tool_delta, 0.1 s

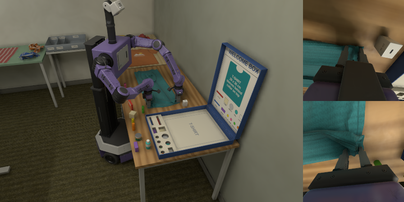R -31 1039 1351, 0 100 0, 24 -1 -97, 33. L 221 1039 1421, 0 100 0, 24 0 -97, 32. Base. Camera 1056, 0 59 80, 100 0 0

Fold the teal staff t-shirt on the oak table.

R499496503501500500495 L501496503500500500496
